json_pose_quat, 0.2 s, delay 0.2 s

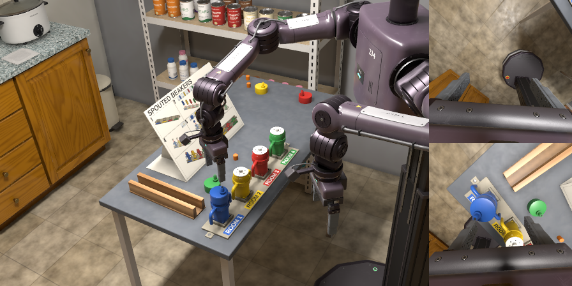R 576 -57 187, 0 0 -100, 31 -95 0, 84. L 341 312 299, 0 0 -100, 0 -100 0, 110. Base. Camera 656 1202 1183, -6 -81 -58, -99 12 -8
{"right": {"position": [0.576, -0.057, 0.187], "rotation": [0.000, -0.987, -0.158, -0.002], "gripper": 0.084}, "left": {"position": [0.341, 0.312, 0.299], "rotation": [0.001, 1.000, 0.000, -0.001], "gripper": 0.110}, "base": [0.000, 0.000, 0.000]}

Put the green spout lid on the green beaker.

{"right": {"position": [0.579, -0.113, 0.154], "rotation": [0.001, -0.871, -0.491, 0.000]}, "left": {"position": [0.342, 0.312, 0.298], "rotation": [0.000, 1.000, 0.000, -0.001]}}
